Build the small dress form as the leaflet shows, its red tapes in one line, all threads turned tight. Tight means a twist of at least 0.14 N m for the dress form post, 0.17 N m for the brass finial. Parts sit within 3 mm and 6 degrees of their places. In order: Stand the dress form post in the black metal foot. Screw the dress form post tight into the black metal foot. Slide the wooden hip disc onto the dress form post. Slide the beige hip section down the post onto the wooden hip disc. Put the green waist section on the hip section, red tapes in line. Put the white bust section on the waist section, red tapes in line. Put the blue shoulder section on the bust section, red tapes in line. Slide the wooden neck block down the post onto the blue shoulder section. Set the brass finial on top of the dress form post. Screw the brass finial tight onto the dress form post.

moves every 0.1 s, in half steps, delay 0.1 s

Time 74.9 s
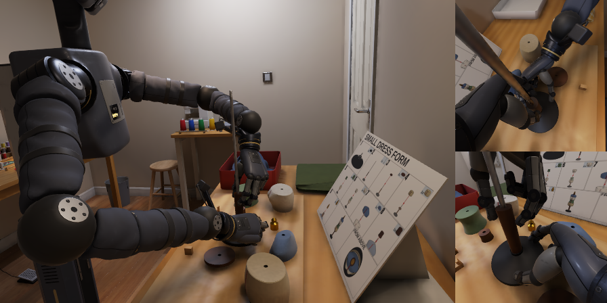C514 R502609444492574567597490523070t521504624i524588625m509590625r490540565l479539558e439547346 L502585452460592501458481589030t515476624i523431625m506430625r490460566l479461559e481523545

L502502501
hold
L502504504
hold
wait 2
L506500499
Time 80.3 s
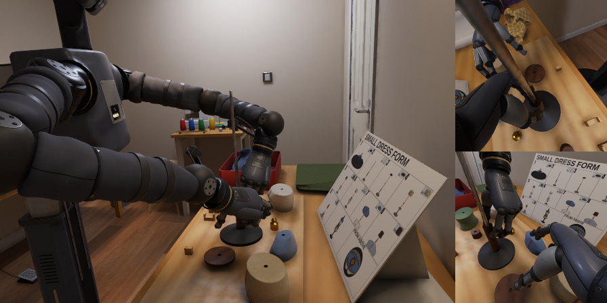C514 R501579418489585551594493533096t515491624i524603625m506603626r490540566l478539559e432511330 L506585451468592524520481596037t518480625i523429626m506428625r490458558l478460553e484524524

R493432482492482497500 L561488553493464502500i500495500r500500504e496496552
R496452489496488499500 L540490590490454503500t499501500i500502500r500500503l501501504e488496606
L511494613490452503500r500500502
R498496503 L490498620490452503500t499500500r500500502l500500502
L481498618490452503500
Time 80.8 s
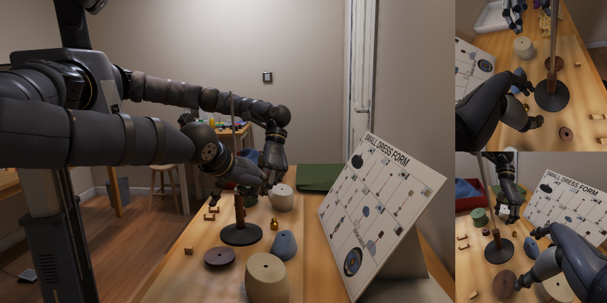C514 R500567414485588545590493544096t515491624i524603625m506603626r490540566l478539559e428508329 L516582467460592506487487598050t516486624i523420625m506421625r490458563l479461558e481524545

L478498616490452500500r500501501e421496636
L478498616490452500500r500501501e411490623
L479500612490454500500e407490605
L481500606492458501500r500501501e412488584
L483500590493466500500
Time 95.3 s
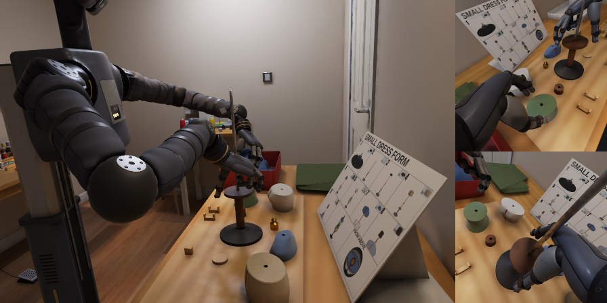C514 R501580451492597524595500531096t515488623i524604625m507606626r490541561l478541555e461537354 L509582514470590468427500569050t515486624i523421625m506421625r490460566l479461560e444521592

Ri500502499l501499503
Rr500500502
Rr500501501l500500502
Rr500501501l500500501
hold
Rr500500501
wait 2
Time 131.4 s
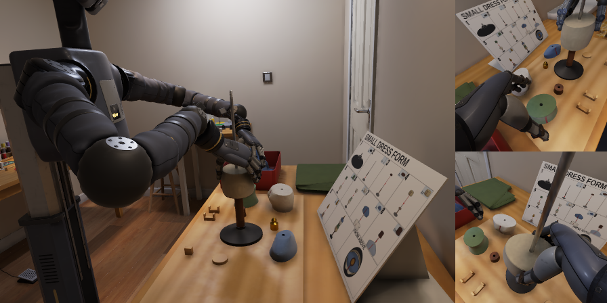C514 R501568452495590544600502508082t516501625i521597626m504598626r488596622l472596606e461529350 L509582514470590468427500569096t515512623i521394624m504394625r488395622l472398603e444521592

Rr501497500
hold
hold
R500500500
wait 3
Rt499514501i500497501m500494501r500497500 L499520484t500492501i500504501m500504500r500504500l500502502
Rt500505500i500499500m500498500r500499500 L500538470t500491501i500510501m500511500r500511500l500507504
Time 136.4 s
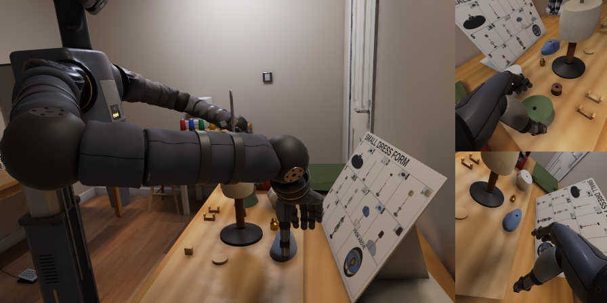C514 R526582389500600500541500591096t515488623i521606624m504606625r488607622l472604603e448517337 L508594507470590468428500569081t515501625i521405625m504405625r487404621l472403606e447527588

L502544501
L500538500
L498528499
L500514500
hold
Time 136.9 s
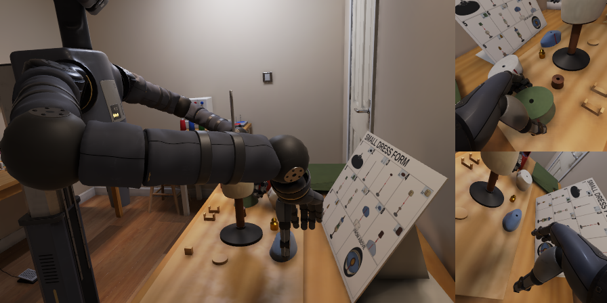C514 R527582389500600500541500591096t515488623i521606624m504606625r488607622l472604603e448517337 L508603507470590468427500568081t515501625i521405625m504405625r487404621l472403606e448532585

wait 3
Lt500493500i500509500m500508500r500509500l500507503
Lt500490500i500513500m500512500r500513500l500511503
Lt500490499i500513500m500512500r500512500l500511502
Lt500491499i500507500m500512500r500511500l500511500
Lt500501500i500501500m500505500r500505500l500504500
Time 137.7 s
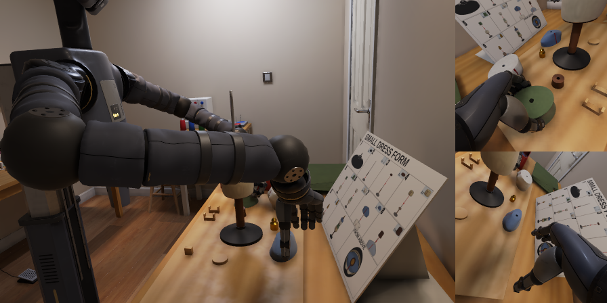C514 R527582389500600500541500591096t515488623i521606624m504606625r488607622l472604603e448517337 L508604507470590468427500568059t515492624i521418625m504418625r487419621l472417609e448533585

Lt500499500i500501500m500499500r500505500l500504500
Lt500490500i500504500m500500499r500502500
Lt501481498i500508499m500503499
Lt501478498i500511499m500506499r500503500
Lt501480498
Lt501479498i499513499m500508499l500502500
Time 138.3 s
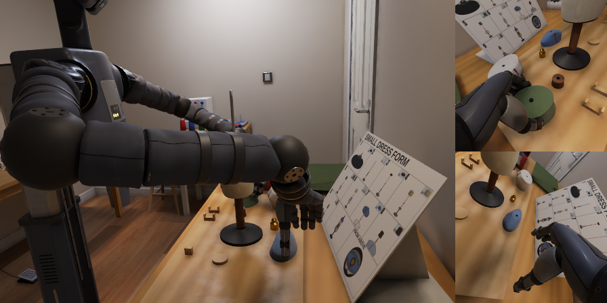C514 R527582389500600500541500591096t515488623i521606624m504606625r488607622l472604603e448517337 L508604507470590468427500568057t515490624i521418625m504418625r487423622l472421609e448533585

Lr500504499
hold
hold
hold
L500472500e504476508
L500438497e501462516
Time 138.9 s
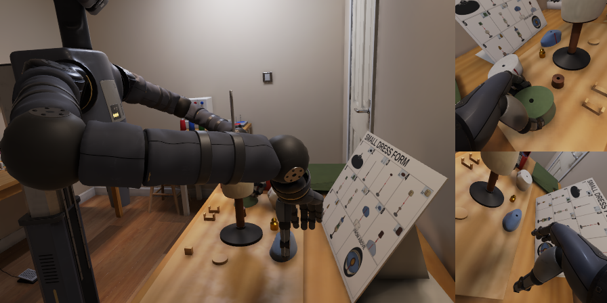C514 R527582389500600500541500591096t515488623i521606624m504606625r488607622l472604603e448517337 L508603507470590468427500568056t515490624i521419625m503419625r487424621l472423609e448533585

L500408490500492500500e493454522
L497392480500486500500e493448522
L496384475500482500500e496446519
L496384469500478500500t499478497m501506499r501502500e500448513
L496384465499478502500e504454508
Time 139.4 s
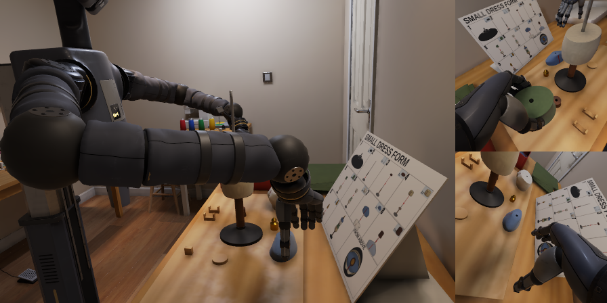C514 R526582389500600500541500591096t515488623i521606624m504606625r488607622l472604603e448517337 L508572501475590464418500558056t515490624i521419625m504419625r487424621l472423609e447517591

L498384463499478502500e512452501
L496384462499478502500
L496384462499478502500
L496384462500476500500
L495384464500476500500
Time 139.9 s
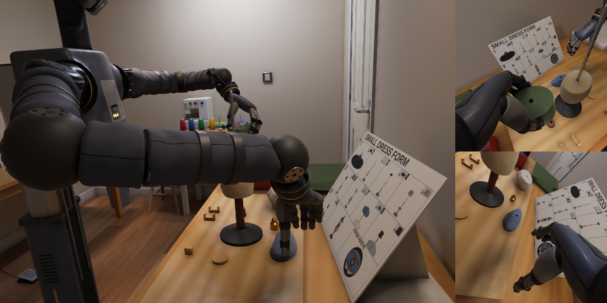C514 R527582389500600500541500591096t515488623i521606624m504606625r488607622l472604603e448517337 L507543492482590460409500541056t514490624i521419625m504419625r488423622l472423609e450507591

L495384464499478502500
L496384462499478502500e534438471
L497386460500478500500e536430462
L495388456500478500500e535428456
L491398441500478500500e540424440
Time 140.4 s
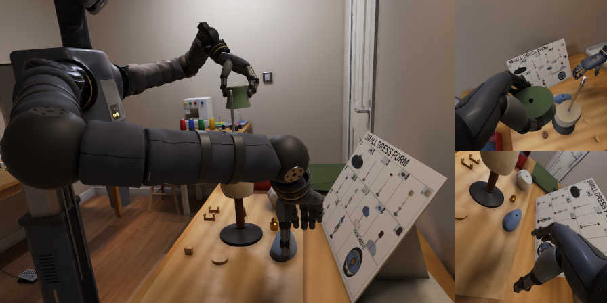C514 R527582389500600500541500591096t515488623i521606624m504606625r488607622l472604603e448517337 L506508480492590457402500518056t514490624i521419625m504419625r488423622l472423609e461487580

L489414424500478500500t501478498i500512499e543424425
L485446409500480500500e545432413
L483476402500480500500e541444408
L486498415500484500500e532460417
L488508436500488500500
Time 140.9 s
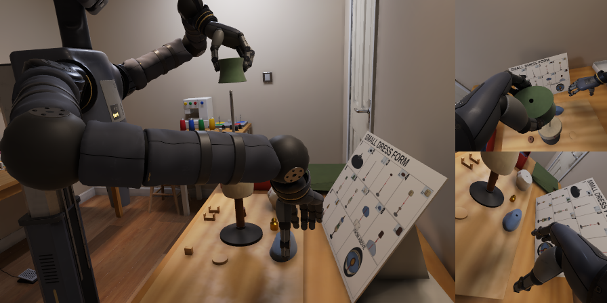C514 R527582389500600500541500591096t515488623i521606624m504606625r488607622l472604603e448517337 L503496459500590456400500500056t514490625i521419625m504419625r488423622l472423609e471472561

L492506467
hold
hold
Lt502478497
hold
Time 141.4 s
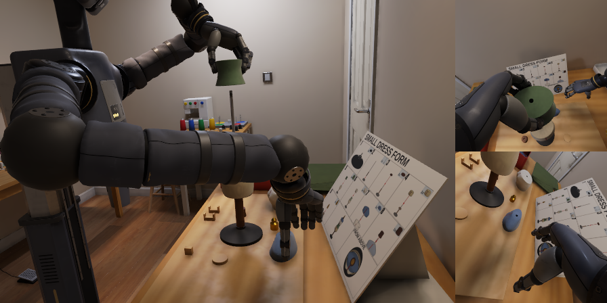C514 R527582389500600500541500591096t515488623i521606624m504606625r488607622l472604603e448517337 L502497452502590456400500496056t514490625i521419625m504419625r488423622l472423609e474468552

hold
hold
hold
hold
hold
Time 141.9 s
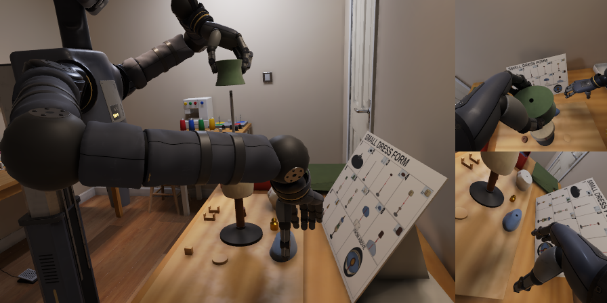C514 R527582389500600500541500591096t515488623i521606624m504606625r488607622l472604603e448517337 L502497452502590456400500497056t515490624i521419626m504419625r488423622l472423609e474468552

hold
hold
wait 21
L500502500500498500500t500479497
L498508499
L498510499502498501500
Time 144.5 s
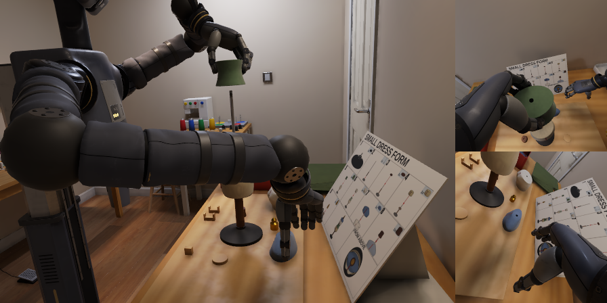C514 R527582389500600500541500591096t515488623i521606624m504606625r488607622l472604603e448517337 L502497452502590456400500496056t515490624i521419626m504419625r488423622l472423609e474468552

L498510499502496501500
L498510499
L498510499
L499510502
L499510502
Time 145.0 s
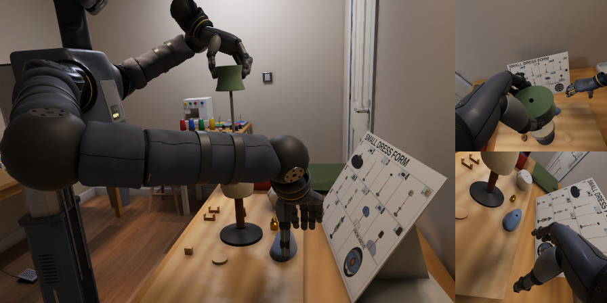C514 R527582389500600500541500591096t515488623i521606624m504606625r488607622l472604603e448517337 L502500452502590457400500494056t515490624i521419626m504419625r488423622l472423609e474469551

L500508500
L500504500
hold
hold
hold
L500528500
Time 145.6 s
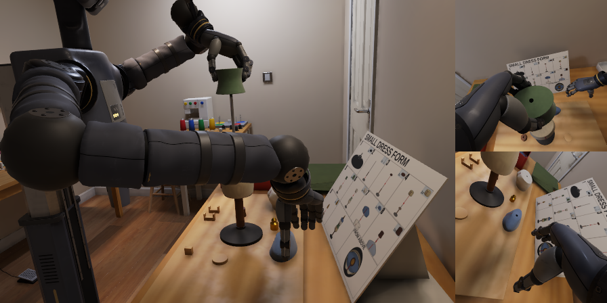C514 R527582389500600500541500591096t515488623i521606624m504606625r488607622l472604603e448517337 L502502452502590457400500494056t515490624i521419626m504419625r488423622l472423609e475470552

L500558500
L500582500
L499594502e515542504
L499600502e514546501
L500600500e514550501
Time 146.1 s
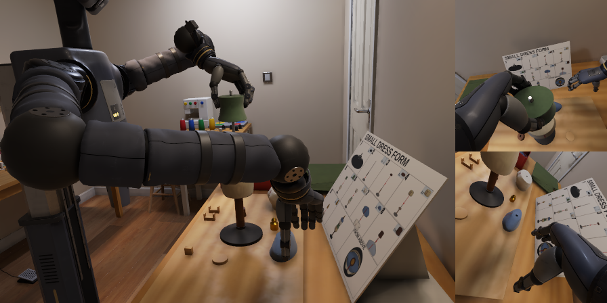C514 R527582389500600500541500591096t515488623i521606624m504606625r488607622l472604603e448517337 L502524452502590457400500494056t515490624i521419626m504419625r488423622l472423609e479481552

L500600500
L500594500
L500580500
L499566502e506538492
L500548500
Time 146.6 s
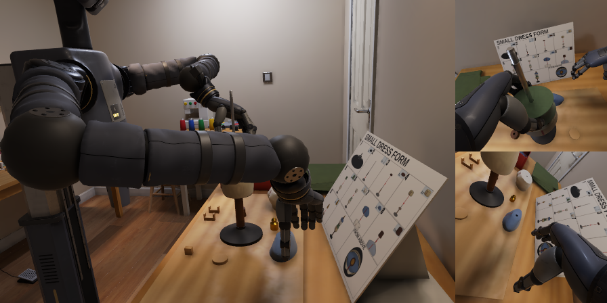C514 R527582389500600500541500591096t515488623i521606624m504606625r488607622l472604603e448517337 L502547452502590457400499494056t515490624i521419626m504419625r488423622l472423609e481493552

L500532500
L499518502
hold
hold
hold
hold
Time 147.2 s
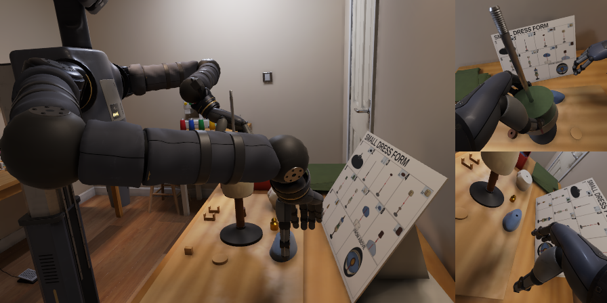C514 R526582389500600500541500591096t515488623i521606624m504606625r488607622l472604603e448517337 L502553452503590457400500494056t515490624i521419626m504419625r488423621l472423609e482498551

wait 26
Lt502479497r500503500
hold
hold
hold
hold
hold
hold
Lt500487499i500508499m500504499r500502500
Lt500498500i500501500m500501500r500501500
L500500500t500501500i500499500m500499500r500499500l500499500
Lt500502500i500497500m500497500r500497500l500497500
Lt500503500i500496500m500496500r500496500l500495500
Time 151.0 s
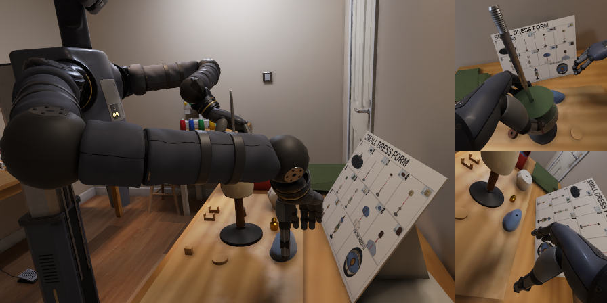C514 R527582389500600500541500591096t515488623i521606624m504606625r488607622l472604603e448517337 L502553452502590457400500494060t516492624i522418626m504418625r488422622l472423609e482498551

Lt500505500i500494500m500494500r500491500l500491500
Lt500512500i500487500m500487500r500482500l500482497
Lt500516499i499486500m500481500r500480500l500480494
Lt499512499
Li499495500r500491499
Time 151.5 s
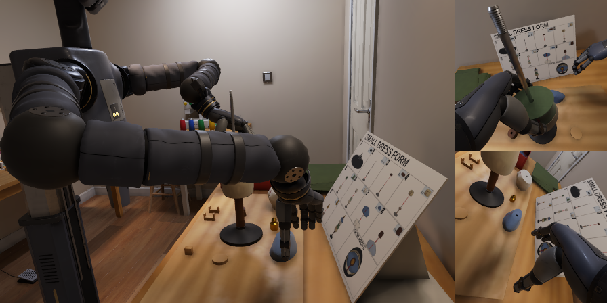C514 R527582389500600500541500591096t515488623i521606624m504606625r488607622l472604603e448517337 L502553452502590457400500494087t516505624i521403626m504403626r488404622l472403606e482498551

Li500496499l500498499
hold
hold
hold
hold
